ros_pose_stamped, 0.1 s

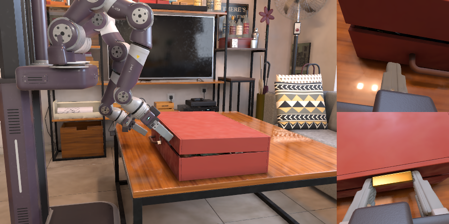R 401 -216 143, 72 1 -69, 2 -100 1, 60. L 363 130 66, 81 0 -58, 0 -100 0, 0. Base. Camera 178 -1238 423, 22 96 -18, 98 -22 0
right_pose: {position: {x: 0.4011, y: -0.2156, z: 0.1432}, orientation: {x: -0.920, y: -0.011, z: -0.391, w: 0.000}}
right_gripper: {position: 0.0598}
left_pose: {position: {x: 0.3627, y: 0.1299, z: 0.0660}, orientation: {x: -0.889, y: 0.001, z: -0.458, w: 0.000}}
left_gripper: {position: 0.0000}
base: {forward: 0.0000, left: 0.0000, turn_left: 0.000}

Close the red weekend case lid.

right_pose: {position: {x: 0.4005, y: -0.2165, z: 0.1369}, orientation: {x: -0.918, y: -0.011, z: -0.396, w: 0.010}}
right_gripper: {position: 0.0499}
left_pose: {position: {x: 0.3626, y: 0.1298, z: 0.0660}, orientation: {x: -0.889, y: 0.001, z: -0.458, w: 0.000}}
base: {forward: 0.0000, left: 0.0001, turn_left: 0.001}
